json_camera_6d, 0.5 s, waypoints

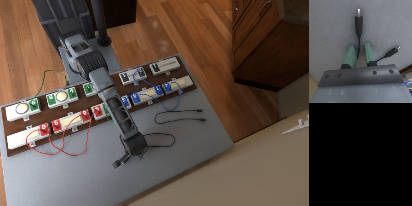R -91 228 838, -10 40 91, -80 -58 17, 26. Base. Camera 867, 11 -40 -91
{"arm": {"position": [-0.091, 0.228, 0.838], "rotation": [-0.597, 0.707, -0.378, -0.795, -0.583, 0.165], "gripper": 0.026}, "base": [0.000, 0.000, 0.000]}

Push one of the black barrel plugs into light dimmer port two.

{"arm": {"position": [-0.072, 0.182, 0.777], "rotation": [-0.451, 0.388, -0.804, -0.756, -0.645, 0.113], "gripper": 0.062}, "base": [0.000, 0.000, 0.000]}
